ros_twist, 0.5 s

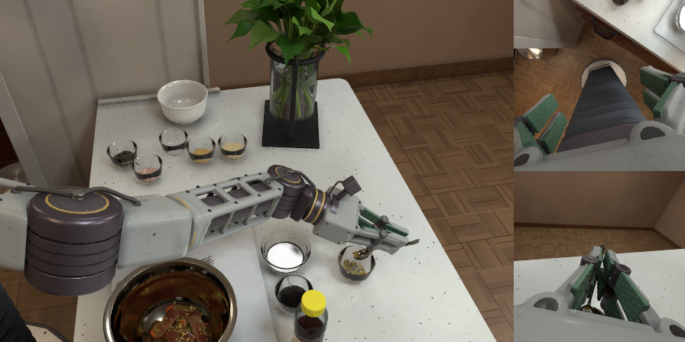R 601 -858 125, 37 -86 -36, -93 -36 -8, 6. L 349 -49 347, 0 0 -100, 0 -100 0, 112. Camera -20 -975 851, 60 41 -69, 56 -83 0

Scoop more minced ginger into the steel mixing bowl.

right_twist: {linear: {x: -0.017, y: 0.016, z: -0.059}, angular: {x: -0.21, y: -0.20, z: -0.20}}
right_gripper: {position: 0.000}
left_twist: {linear: {x: 0.001, y: 0.000, z: 0.000}, angular: {x: 0.00, y: 0.00, z: 0.00}}
left_gripper: {position: 0.112}
